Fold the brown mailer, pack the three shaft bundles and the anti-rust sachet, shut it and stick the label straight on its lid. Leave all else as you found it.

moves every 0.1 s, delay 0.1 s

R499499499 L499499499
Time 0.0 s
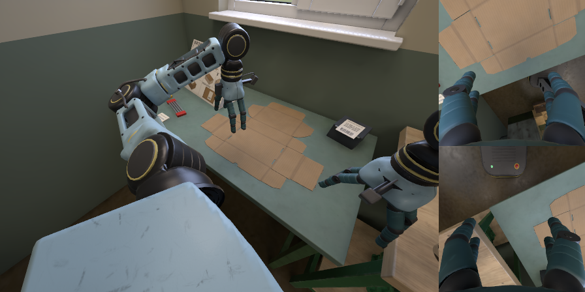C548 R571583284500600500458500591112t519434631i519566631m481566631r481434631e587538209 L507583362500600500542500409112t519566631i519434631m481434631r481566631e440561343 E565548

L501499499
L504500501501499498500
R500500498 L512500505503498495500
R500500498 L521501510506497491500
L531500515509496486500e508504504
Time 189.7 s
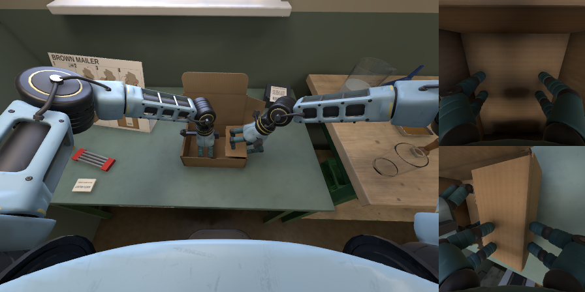C557 R518628333456590505590544497048t519468615i519532616m481532615r481468616e597541294 L486642338500600501505499600084t519550631i519450631m481450631r481550631e427550307 E500557

R499503501499500497500 Lm500502501r500501500
R498508500498500491500
R497514500497500484500
R496517500497500480500e468500519
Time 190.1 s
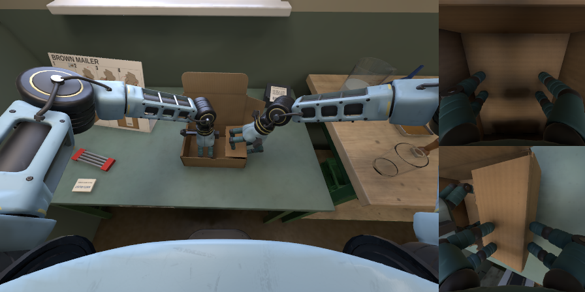C557 R518629333461592504592539497048t519468615i519532616m481532615r481469615e593540296 L486642338500600500505500600084t519550631i519450631m481450631r481550631e427550307 E500557

R497515500497500482500e472503516
R498511500498500488500r500499501e480504511
R498506500e489503506
Re494501503
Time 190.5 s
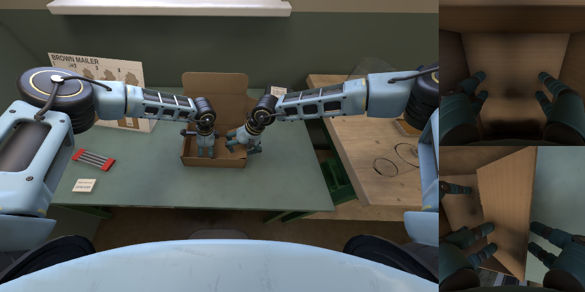C557 R518634332478597501597522496048t519468615i519532616m481532616r481469615e586541300 L486642338500600500505500600084t519550631i519450631m481450631r481550631e427550306 E500557

R499502500500500499500r500499501
hold
hold
R500506500500500497500t500501500i500499500m500499500r500501500 Li500498500
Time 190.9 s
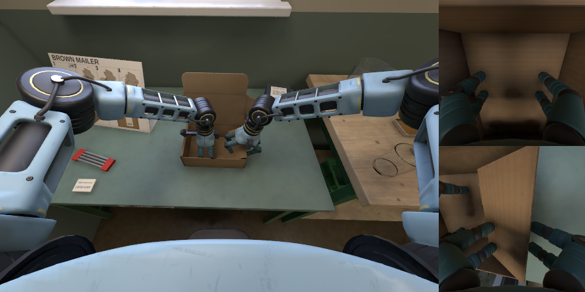C557 R518634332479598501598521496048t519468615i519532616m481532616r481468616e586541300 L486642338500600500505500600084t519550631i519450631m481450631r481550631e427550306 E500557

R501511500500500494500t500509497i500487496m500487496r500513496
R502516500499500491500t500516492i500476488m500476488r500524488
R501517500499500489500t500513494i500479490m500479490r500520490
R499517500499500489500i500484493m500484493r500513494e479509509
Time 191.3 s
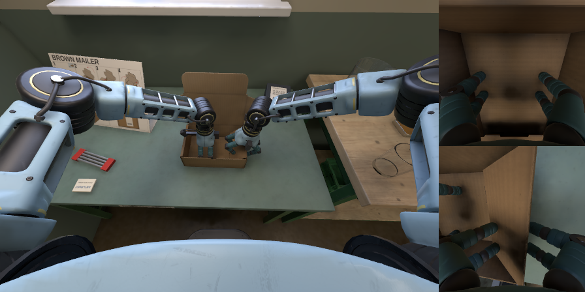C557 R519637333487599500599513496022t519482609i519520610m481520610r481484609e582541302 L485642338500600500505500600084t519550631i519450631m481450631r481550631e426550307 E500557

R497516500500500490500t500501501i500490497m500490497r500505499e481510508
R496516500500499491500t500500501e486512506
R497518500499500493500i500491498m500491498r500505499e489515505 Lt500498500m500501500
R498517500499499495500t500501499m500490497
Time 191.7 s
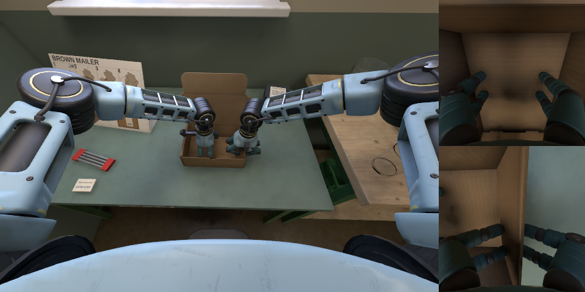C557 R520640333496600500600504495019t519483610i519518609m481518609r481486608e578544304 L485642338500600500505500600084t519551631i519450631m481451631r481551631e426550307 E500557

R498515499t500502499i500490496
R499513499m500490496r500504500 Lr500500501
R500511499i500491497r500505500
R500510499t500501499m500491497r500505499
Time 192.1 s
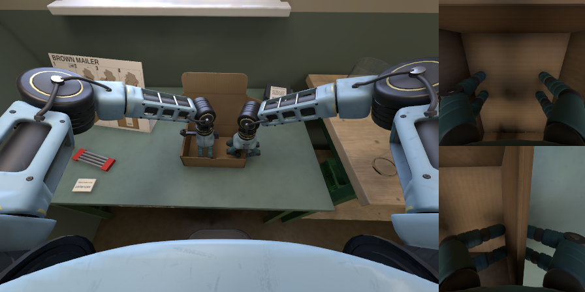C557 R521642333499600499600501495014t519485609i519515607m481515607r481488607e578545304 L485642338500600500505500600084t519550631i519450631m481451631r481550631e427550307 E500557

R501508499t500502499i500492498r500506499 Lt500498501
R501507499m500492498 Lm500500501
R502507500t500501500i500494499m500494499 Li500497500
R501511500t500499501i500496500m500496500r500504500
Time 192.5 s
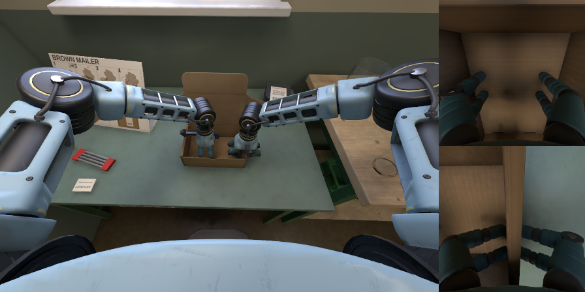C557 R523643333499600499600501495009t519486608i519511606m481511606r481488606e579545304 L486642338500600500505500600084t519550631i519450631m481450631r481550631e427550307 E500557

R500515499t500498501i500498501m500498501r500503500
R499518499t500498501i500499501m500499501r500502501
R499517499t500498501i500500501m500500501r500501501e499514501
R500514499t500501500i500496499m500496499r500504499 Lt499498500
